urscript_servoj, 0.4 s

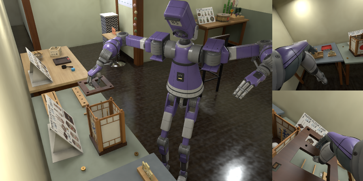R joints 94 101 -87 116 60 -61 55, 374 -500 343, 0 0 -100, 85 -52 0, 26, tips 15 26 124, 24 67 125, 6 67 125, -10 42 56. L joints 86 124 -67 119 139 -50 -23, 288 400 490, 17 -38 -91, -95 20 -26, 96, tips 15 12 123, 21 -106 124, 4 -106 125, -13 -107 122. Torso joints 521. Base. Camera 1410 439 1095, -74 -44 -51, -50 87 -2
servoj([1.6487, 1.7597, -1.5188, 2.0224, 1.0388, -1.0723, 0.9650]) # right
rq_move(186) # right
set_thumb([0.015, 0.026, 0.124]) # right
set_index([0.024, 0.067, 0.125]) # right
set_middle([0.006, 0.067, 0.125]) # right
set_ring([-0.010, 0.042, 0.056]) # right
servoj([1.4966, 2.1707, -1.1677, 2.0782, 2.4328, -0.8786, -0.4028]) # left
rq_move(0) # left
set_thumb([0.015, 0.012, 0.123]) # left
set_index([0.021, -0.106, 0.124]) # left
set_middle([0.004, -0.106, 0.125]) # left
set_ring([-0.013, -0.107, 0.122]) # left
set_torso([0.521])
set_base([0.000, 0.000, 0.0000])

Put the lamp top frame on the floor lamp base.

servoj([1.6616, 1.4909, -1.4229, 2.0243, 0.9933, -1.3081, 1.1495]) # right
rq_move(224) # right
set_thumb([0.018, 0.053, 0.115]) # right
set_index([0.022, 0.051, 0.120]) # right
set_middle([0.005, 0.055, 0.120]) # right
set_ring([-0.010, 0.041, 0.057]) # right
servoj([1.4977, 2.1714, -1.1691, 2.0778, 2.4339, -0.8790, -0.4043]) # left
